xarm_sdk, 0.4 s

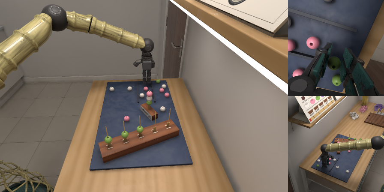R 803 -655 61, 1 0 -100, 94 34 0, 28. Base. Camera -141 -918 647, 77 23 -59, 29 -96 0
arm.set_servo_cartesian([802.9, -654.7, 61.4, 179.8, 0.4, 110.0])
arm.set_gripper_position(212)
base.move(0.0, 0.0, 0.0)

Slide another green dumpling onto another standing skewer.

arm.set_servo_cartesian([740.9, -676.5, 128.9, 179.6, 0.5, 98.8])
arm.set_gripper_position(139)
base.move(0.1, 0.0, 0.0)
